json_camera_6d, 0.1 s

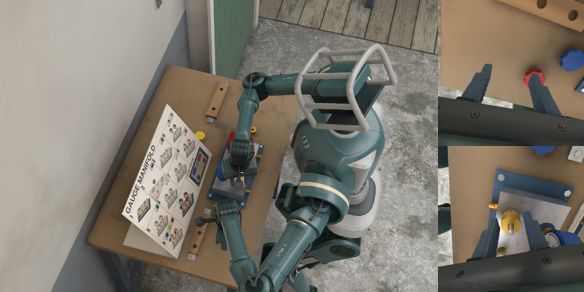R 69 123 1945, 1 54 84, -99 13 -7, 36. L 25 302 1847, 1 53 85, 22 -83 52, 56. Base. Camera 1784, -1 -53 -85
{"right": {"position": [0.069, 0.123, 1.945], "rotation": [0.147, 0.832, -0.535, -0.989, 0.131, -0.068], "gripper": 0.036}, "left": {"position": [0.025, 0.302, 1.847], "rotation": [-0.975, -0.181, 0.126, 0.220, -0.826, 0.519], "gripper": 0.056}, "base": [0.000, 0.000, 0.000]}

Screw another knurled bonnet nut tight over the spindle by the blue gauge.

{"right": {"position": [0.069, 0.123, 1.944], "rotation": [0.181, 0.827, -0.532, -0.983, 0.160, -0.087], "gripper": 0.042}, "left": {"position": [0.025, 0.302, 1.847], "rotation": [-0.975, -0.181, 0.126, 0.220, -0.826, 0.519], "gripper": 0.056}, "base": [0.000, 0.000, 0.000]}
